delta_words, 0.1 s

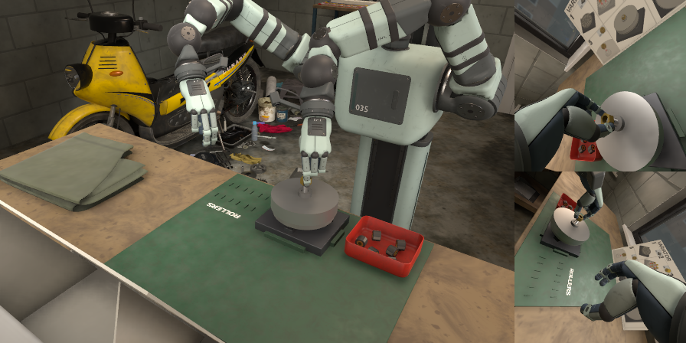R -106 360 789, -1 100 1, 35 1 -94, 45, tips 12 10 104, 20 68 105, 5 68 105, -8 34 55. L 99 398 680, -1 100 0, 8 0 100, 6, tips 13 -26 104, 13 -53 105, 6 -38 53, -9 -36 47. Base. Camera 519, 0 49 87, 100 -1 0

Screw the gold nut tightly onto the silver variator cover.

R right 0t499500500i500500500m500500500r500500500 L down 6 away 1 tipaway 0 close 6t501486495i502514495m500500500r500500500 B500500500
